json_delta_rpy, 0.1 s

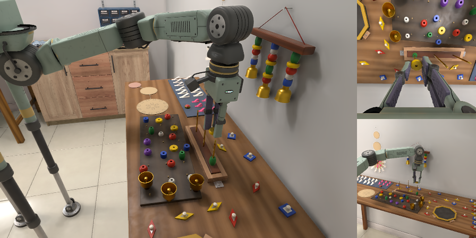R 755 -315 152, -1 0 -100, -3 100 0, 27. Base. Camera 564 -737 468, 18 82 -54, 98 -21 1

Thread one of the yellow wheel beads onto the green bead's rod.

{"arm": {"position": {"x": 0.3, "y": -0.9, "z": -0.8}, "rotation": {"roll": 0.0, "pitch": 0.0, "yaw": -0.2}, "grip": 0.21}}
